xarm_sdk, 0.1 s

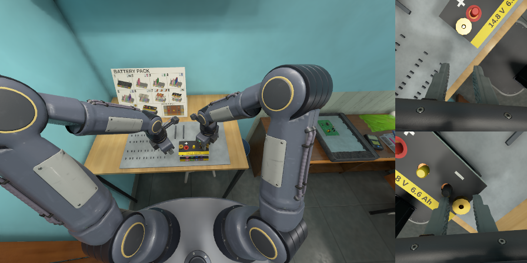R 423 -56 102, 0 0 -100, 75 -66 0, 31. L 386 121 140, 10 -14 -98, -83 -56 0, 31. Base. Camera 46 -2 742, 59 -2 -81, -3 -100 0
right.set_servo_cartesian([423.1, -56.3, 102.4, -180.0, 0.2, 48.7])
right.set_gripper_position(241)
left.set_servo_cartesian([386.0, 120.6, 139.7, -179.9, -10.0, -55.7])
left.set_gripper_position(240)
base.move(0.0, 0.0, 0.0)

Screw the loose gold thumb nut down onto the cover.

right.set_servo_cartesian([423.2, -56.6, 105.6, -180.0, 0.2, 48.7])
right.set_gripper_position(287)
left.set_servo_cartesian([386.1, 120.5, 139.7, -179.9, -10.0, -55.7])
base.move(-0.2, -0.1, 0.0)
